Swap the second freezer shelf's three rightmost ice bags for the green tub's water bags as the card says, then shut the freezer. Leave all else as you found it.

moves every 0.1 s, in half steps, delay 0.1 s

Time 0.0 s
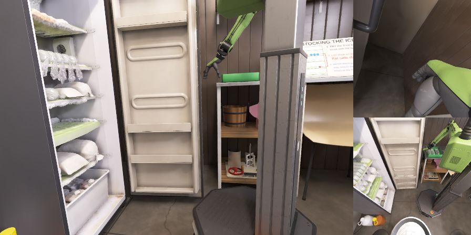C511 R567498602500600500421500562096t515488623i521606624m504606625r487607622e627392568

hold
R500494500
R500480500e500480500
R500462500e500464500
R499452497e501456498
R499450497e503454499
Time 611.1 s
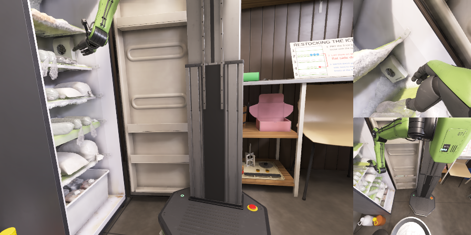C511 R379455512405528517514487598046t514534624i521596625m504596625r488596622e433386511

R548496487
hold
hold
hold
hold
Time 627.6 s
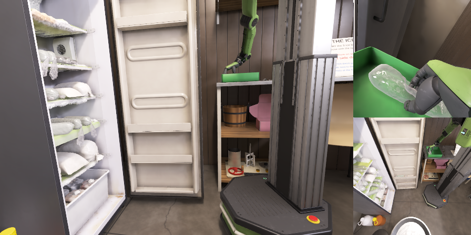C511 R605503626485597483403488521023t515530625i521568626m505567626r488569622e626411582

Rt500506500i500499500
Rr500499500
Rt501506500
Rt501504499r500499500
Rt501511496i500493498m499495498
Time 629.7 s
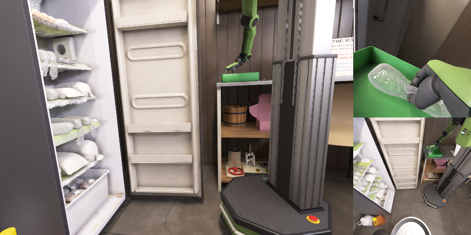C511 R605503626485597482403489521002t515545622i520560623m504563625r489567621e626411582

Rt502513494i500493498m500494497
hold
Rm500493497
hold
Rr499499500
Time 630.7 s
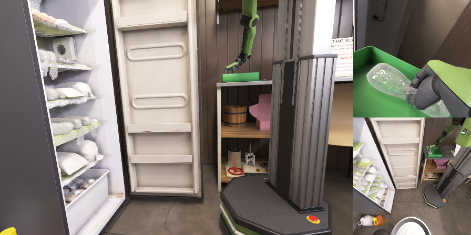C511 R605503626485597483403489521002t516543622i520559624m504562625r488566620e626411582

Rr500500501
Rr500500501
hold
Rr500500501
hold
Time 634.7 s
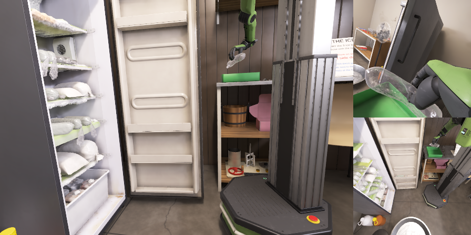C511 R617467623473591469408466480000t516545622i520560624m504561624r487562621e625403588

hold
hold
hold
hold
hold
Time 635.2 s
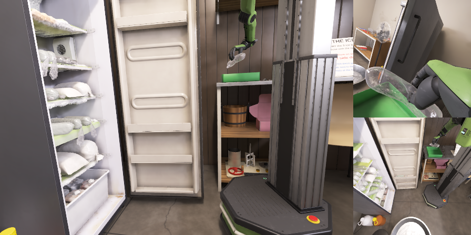C511 R617467623473591469408466480000t516545622i520560624m504561624r487561621e625403588

hold
hold
hold
hold
hold
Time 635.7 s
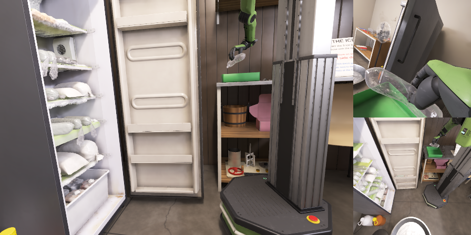C511 R617467623473591469408466480000t516545622i520560624m504561624r487561621e625403588

hold
hold
hold
hold
hold
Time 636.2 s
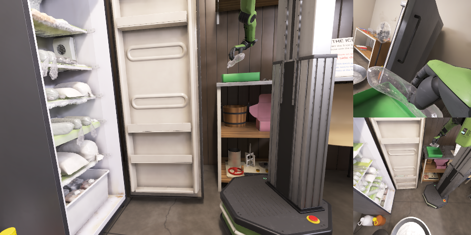C511 R617467623473591469408466480000t516545622i520560624m504561624r487561621e625403588

hold
hold
hold
hold
hold
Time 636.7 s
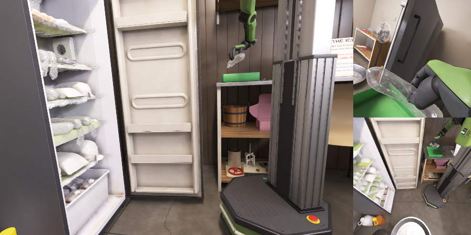C511 R617467623473591469408466480001t516545622i520560624m504561624r487561621e625403588

hold
hold
hold
hold
hold
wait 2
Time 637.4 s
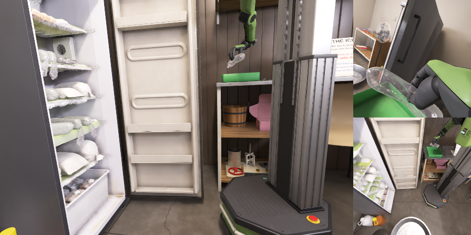C511 R617467623473591469408466480001t516545622i520560624m504561624r487561621e625403588

hold
hold
hold
hold
hold
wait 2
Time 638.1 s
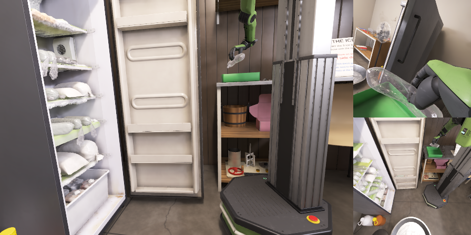C511 R617467623473591469408466480001t516545622i520561624m504561624r487561621e625403588

hold
hold
hold
hold
hold
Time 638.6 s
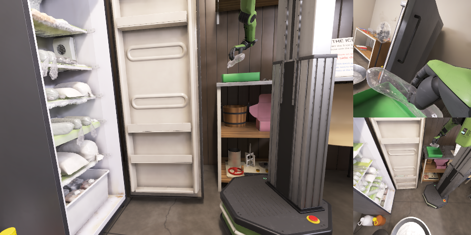C511 R617467623473591469408466480001t516545622i520561624m504561624r487561621e625403588

hold
hold
hold
hold
hold
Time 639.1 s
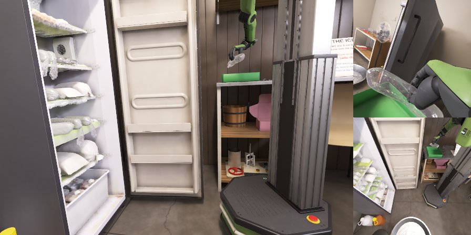C511 R617467623473591469408466480001t516545622i520561625m504561624r487561621e625403588

hold
hold
hold
hold
hold
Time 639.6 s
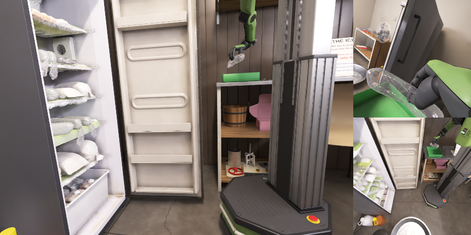C511 R617467623473591469408466480001t516545622i520561625m504561624r487561621e625403588

hold
hold
hold
hold
hold
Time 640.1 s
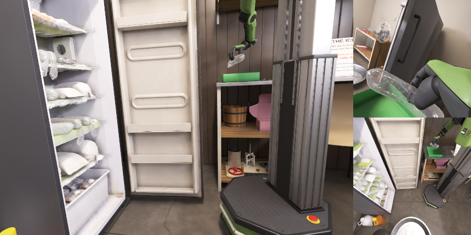C511 R617467623473591469408466480002t515544622i520561625m504561624r487561621e625403588

hold
hold
hold
hold
Rt503514494
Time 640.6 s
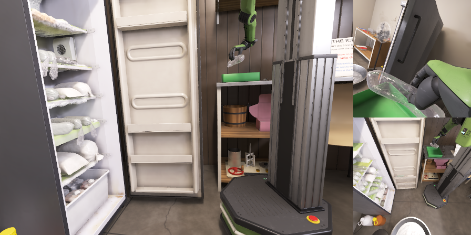C511 R617467623473591469408466480002t514544622i520561625m504560624r487561621e625403588

hold
hold
R494506475498486510500
R486512451497472520500
R482518432497464528500
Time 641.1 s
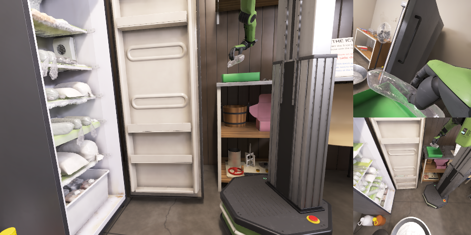C511 R616468620471590467411462475002t515544622i520562625m504560624r487561621e627402588

R477518425499464530500
R476520419500466533500
R472518416504470533500
R472522416507476532500
R471522414509480530500i500490497
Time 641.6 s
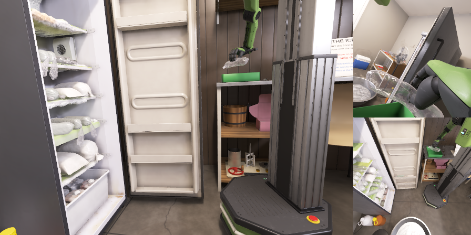C511 R609473600458580457436441451001t516544622i520562625m504560624r487561621e634398587

R472526416512484526500
R470526416514488523500
R470532417515494517500
R470536419516500511500
R469542421518504503500
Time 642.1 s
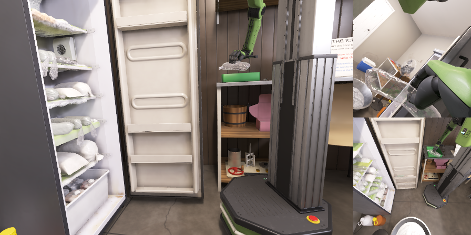C511 R601481578447576462454437438001t516545622i520562625m504560624r487561621e641395584

R469546421517508495500
R471548424517512487500
R471550424518518481500
R470552426517522475500
R472550428515526470500
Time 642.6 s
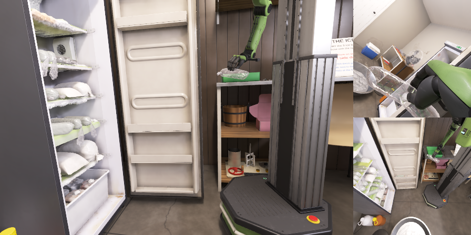C511 R593495557453587483439454435001t516545622i520561625m504560624r487561621e649396578

R475544433514530468500
R479538437514532468500
R481532444512534466500
R484528451510534465500
R486522453508536467500
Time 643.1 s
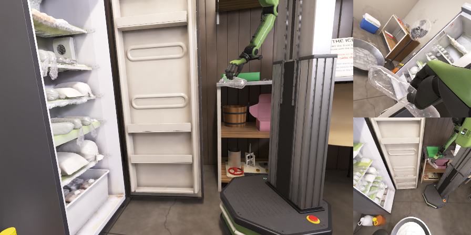C511 R588505544476597503415480450001t516545622i520561625m504560624r487561621e658402564

R488520455506534467500
R490518456506534465500
R492518456505532462500
R492518452503530462500
R495516450503526460500
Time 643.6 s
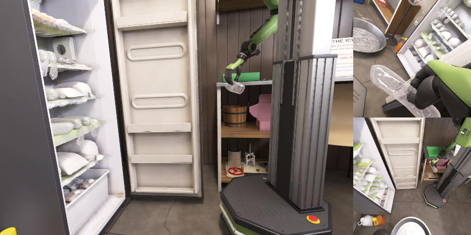C511 R587511532510599511403512478000t516545622i520562625m504560624r487561621e660415546

R497514447502522456500
R498512445500518453500
R499510447497512457500
R500506453497506461500
R501502470498502475500
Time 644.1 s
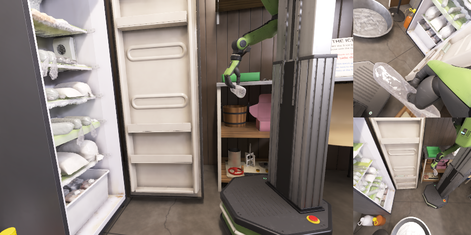C511 R588514518550586507414550493000t516545622i520562625m504560624r487561621e650429529

hold
hold
hold
hold
hold
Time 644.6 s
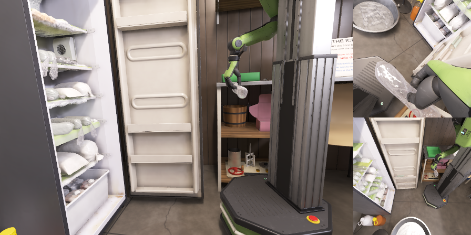C511 R588514516553584506416554493000t516545622i520562625m504560624r487561621e648430527

hold
hold
hold
hold
hold
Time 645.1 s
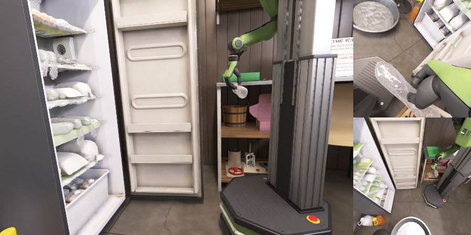C511 R588514516553584506416554493000t516546622i520562625m504560624r487561621e648430527

hold
B502500501
B510500504
B521500509
R494500499500500498500 B533500515
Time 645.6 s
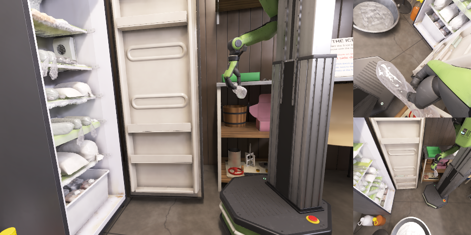C511 R586514516553585507416553493000t517546621i520562625m504560624r487561621e644430527

B543501520
B552501523
B559501525
R499496498 B565502527
B568502530
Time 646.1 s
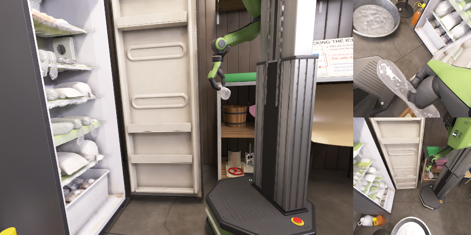C511 R558514509553584511417554487000t517546621i520562625m504560624r487561621e613430524

R497498497 B570502529
B570502528
B567502528
B563502526
B557501523
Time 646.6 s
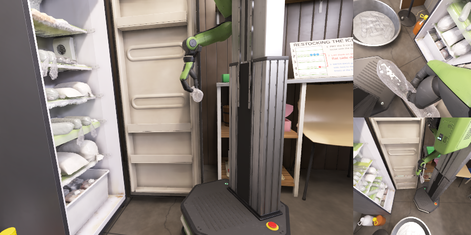C511 R519514496552584516419554478000t517546621i520562625m504560624r487561621e573430517

B550501519
B540501516
B530501513
B519500507
B508500503
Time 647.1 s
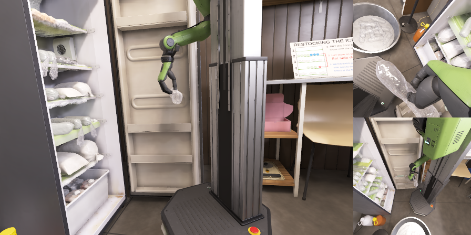C511 R496514486551584520421555473000t517546621i520562625m504560624r487561621e552431511

B501500506
B499500516
R502498501 B499500529
Ri500489496 B500500540
B500500550
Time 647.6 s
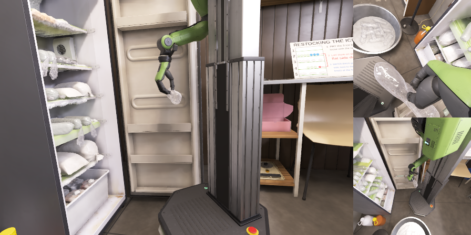C511 R495514484549584522422554468000t517546621i520562625m504560624r487561621e548430512

B501500559
R501498498 B501500567
B501500573
R500498497 B500500578
B500500582
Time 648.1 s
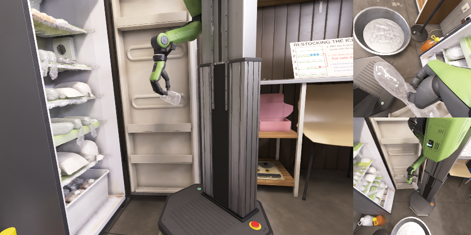C511 R490514473543584533431554451000t517547621i520562625m504560624r487560621e535430513

B500500583
B501500583
B501500581
B501500578
B500500573
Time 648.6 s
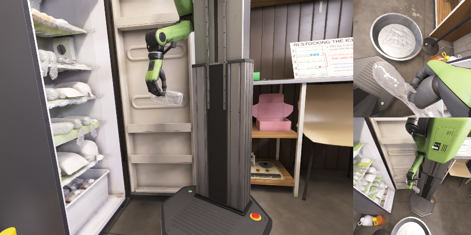C511 R487514457530584545451554432000t516547621i520562625m504561624r487560621e519430509

B500500566
B501500558
B501500550
B500500540
B500500528
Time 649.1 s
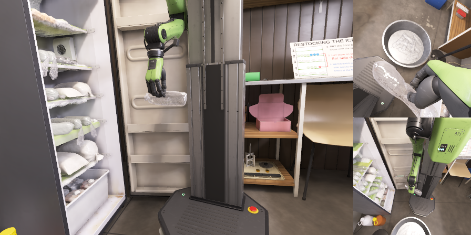C511 R488514447521584550464554424000t516547621i520562625m504561624r487560621e509430504

B500500517
R501498502
hold
hold
hold
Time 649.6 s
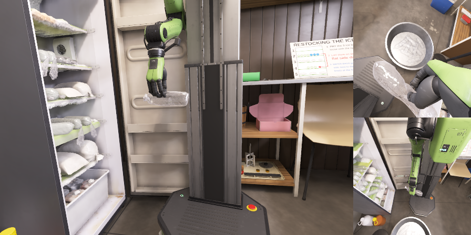C511 R489514445519584551468554423000t516547621i520562625m504561624r487560621e507430503

B500500500
hold
hold
hold
hold
hold
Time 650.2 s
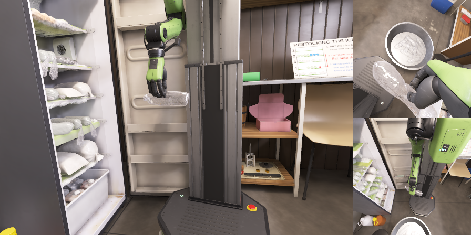C511 R489514445519584551468554423000t516547621i520562625m504561624r487560621e507430503

hold
hold
hold
hold
hold
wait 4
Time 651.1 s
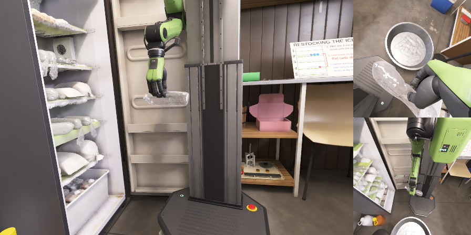C511 R489514445519584551468554423000t516547621i520562625m504561624r487560621e507430503

hold
hold
hold
hold
hold
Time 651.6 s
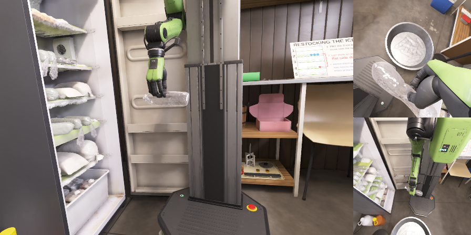C511 R489514445519584551468554423000t516547621i521562625m504561624r487560621e507430503

hold
hold
hold
hold
hold
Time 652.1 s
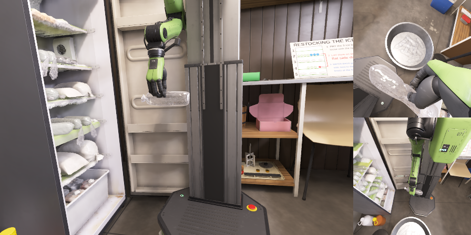C511 R489514445519584551468554423000t515547621i521561625m504561624r487560621e507430503

R499496503500498500500
R488490514505484503500
R473482527510470505500
R463478537513462507500
R461476542514458506500i500491497
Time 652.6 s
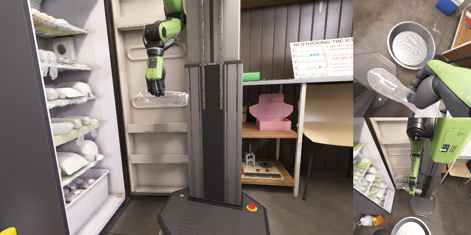C511 R485512449509582556477557421001t516544622i521560624m504561624r487560621e503429506

R461474544516456505500
R461474542518454505500t501515494
R461474542520456502500
R461474542520456502500
R459474544521458502500m500495499
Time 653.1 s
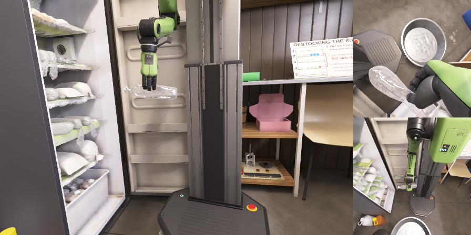C511 R472505461479572567508569428001t516544623i521560624m504561624r487560620e495426511

R459474544521458502500
R459474544523458499500i499491497
R461474542523458499500t502516493
R461474542525460499500i499490497
R461472544526460496500
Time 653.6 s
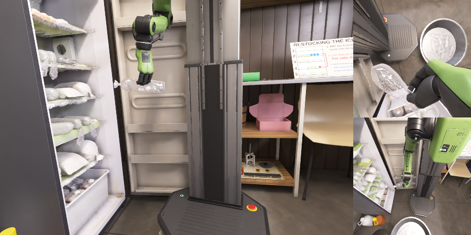C511 R462499471456560567530580448001t516544623i521560624m504560625r487560620e486422515

R461472544526460496500
R461472542528462495500m501496498
R461472542530464495500m501494498
R461472542529464493500
R461472542529464493500
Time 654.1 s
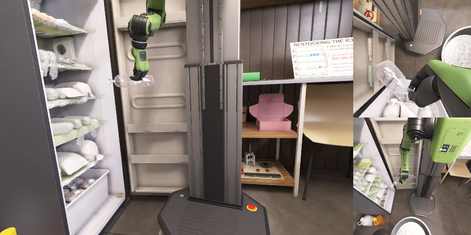C511 R451492482436547561546587482000t515550621i521563626m504561625r487560620e477417519

R461470544531464490500
R461470544532466490500m500494497
R461470542532468490500
R460470540532470490500i500486496
R462470539534470489500
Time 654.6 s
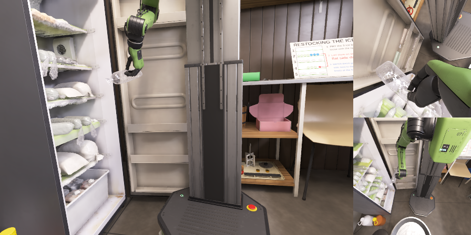C511 R440484493422537550553582521000t519548622i520563626m504560625r487559620e469411521

R462468539536470487500
R462468541538472486500
R462468539536474487500t500515493
R462468539536474487500
R462466539537476484500
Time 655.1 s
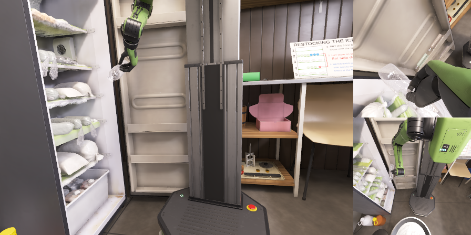C511 R429476503414532539550561562000t518546623i521560625m504557624r487560620e461404523

R463466537539478484500
R463466537539478484500
R461466537539480484500
R461464537541482483500
R463464535541482483500m500497499
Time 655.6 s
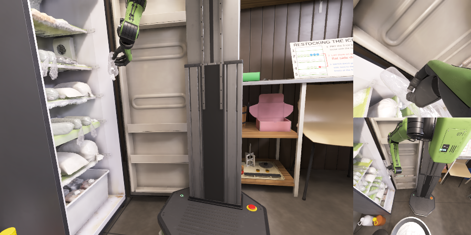C511 R420469512412533533543531585000t517545623i521561625m504557624r487559620e453397523

R463464535541484483500
R465464534541486483500
R466466532539488484500
R469470528535490485500
R482480516522494491500
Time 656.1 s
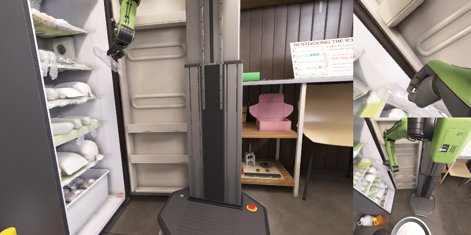C511 R410460521413535534532489594000t514545623i521559625m504558624r487560621e447391522

R495490506t503516493
Rm501495498
hold
hold
hold
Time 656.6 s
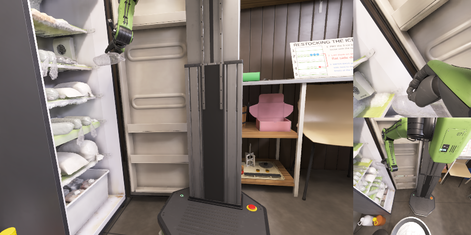C511 R409459522413535534531485594000t515548622i521556624m504560625r487561621e446391522

hold
hold
hold
hold
hold
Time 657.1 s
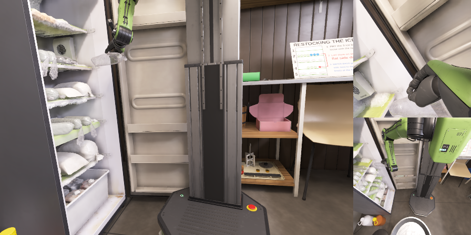C511 R409459522413535534531485594000t515548622i521556624m504560625r487560621e446391522

hold
hold
hold
hold
Ri499492497
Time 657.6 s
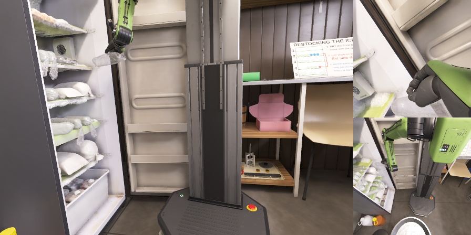C511 R409459522413535534531486594000t514549621i521556624m504560626r487560621e446391522

hold
hold
hold
hold
hold
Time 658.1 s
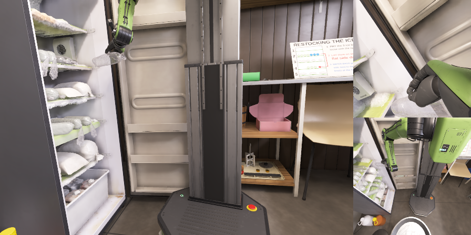C511 R409459522413535534531486594000t514549621i521556624m504560625r487560621e446391522

hold
hold
hold
Rm501492497
hold
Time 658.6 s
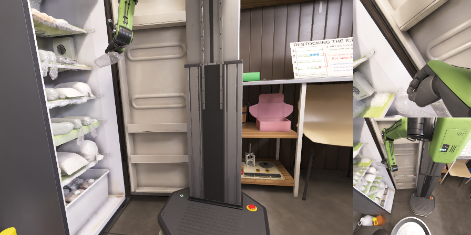C511 R409459522413535534531486594000t514549621i521556624m504561626r487561621e446391522

hold
hold
R500502500m500496498
R500502500t501494503i500500501m499498501r500499501
R498500501t501496503i500498501m499497501r500497501
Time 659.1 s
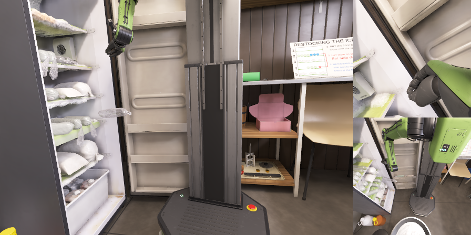C511 R409459522413535534531485594000t514550621i521556624m504556624r487560621e446391521

R483492505504498505500t501494503m500496501
R461480510510498512500i500495500m500495500r500495500
R447472512514496512500m500499499r500494500
R461480508511496507500t502508497i499495498m500497498r500494500
R483492505505498503500t502510496i499495497m501497498
